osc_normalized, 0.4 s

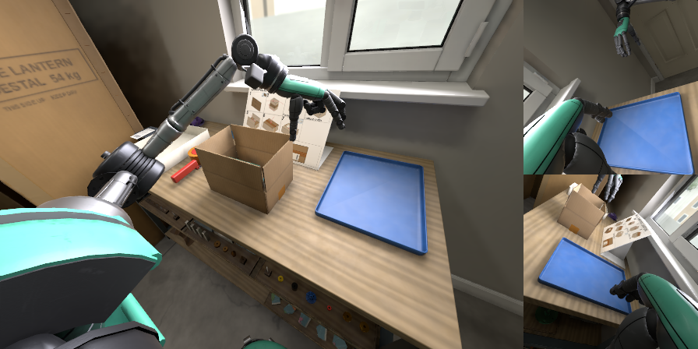R 627 -286 200, 3 22 -98, 23 95 22, 96, tips 15 -9 124, 20 100 126, 4 103 125, -13 104 122, -28 102 104. L 543 179 263, 13 -20 -97, -50 83 -23, 96, tips 15 9 124, 24 -103 125, 6 -103 126, -10 -40 66, -21 -39 60. Base. Head 34 31. Camera 159 51 463, 60 49 -64, 56 -82 -11

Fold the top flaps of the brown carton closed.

[0.000, 0.000, 0.000, 0.000, 0.000, 0.000, -1.00, 0.000, 0.000, 0.000, 0.000, 0.000, 0.000, 0.000, 0.000, 0.000, 0.000, 0.000, 0.000, 0.000, 0.000, 0.000, 0.000, 0.000, 0.000, 0.000, 0.000, 0.000, -1.00, 0.000, 0.000, 0.000, 0.000, 0.000, 0.000, 0.000, 0.000, 0.000, 0.000, 0.000, 0.000, 0.000, 0.000, 0.000, -0.134, 0.602, -0.035, 0.000, 0.000]
